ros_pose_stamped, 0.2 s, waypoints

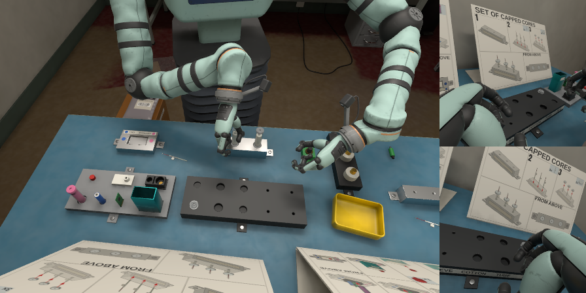R 453 -18 103, 27 25 -93, 75 -66 4, 20, tips 13 16 90, 14 62 91, 5 36 62. L 498 119 107, -42 -71 -56, -86 50 1, 16, tips 14 -19 90, 14 -59 92, 5 -36 62. Camera 818 -95 618, -59 7 -81, 12 99 -1
right_pose: {position: {x: 0.4534, y: -0.0178, z: 0.1026}, orientation: {x: -0.893, y: -0.408, z: -0.179, w: 0.060}}
right_gripper: {position: 0.0205}
right_thumb: {thumb_x: 0.0135, thumb_y: 0.0163, thumb_z: 0.0904}
right_index: {index_x: 0.0138, index_y: 0.0623, index_z: 0.0911}
right_middle: {middle_x: 0.0055, middle_y: 0.0364, middle_z: 0.0618}
left_pose: {position: {x: 0.4976, y: 0.1193, z: 0.1069}, orientation: {x: 0.441, y: -0.766, z: 0.231, w: 0.407}}
left_gripper: {position: 0.0158}
left_thumb: {thumb_x: 0.0140, thumb_y: -0.0194, thumb_z: 0.0904}
left_index: {index_x: 0.0140, index_y: -0.0593, index_z: 0.0917}
left_middle: {middle_x: 0.0055, middle_y: -0.0364, middle_z: 0.0621}

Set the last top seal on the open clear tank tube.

right_pose: {position: {x: 0.4869, y: -0.0538, z: 0.0880}, orientation: {x: -0.895, y: -0.405, z: -0.179, w: 0.061}}
right_gripper: {position: 0.0209}
right_thumb: {thumb_x: 0.0135, thumb_y: 0.0167, thumb_z: 0.0904}
right_index: {index_x: 0.0137, index_y: 0.0628, index_z: 0.0911}
right_middle: {middle_x: 0.0055, middle_y: 0.0365, middle_z: 0.0620}
left_pose: {position: {x: 0.4976, y: 0.1193, z: 0.1065}, orientation: {x: 0.441, y: -0.766, z: 0.231, w: 0.407}}
left_gripper: {position: 0.0162}
left_thumb: {thumb_x: 0.0141, thumb_y: -0.0191, thumb_z: 0.0904}
left_index: {index_x: 0.0140, index_y: -0.0593, index_z: 0.0916}
left_middle: {middle_x: 0.0055, middle_y: -0.0364, middle_z: 0.0622}
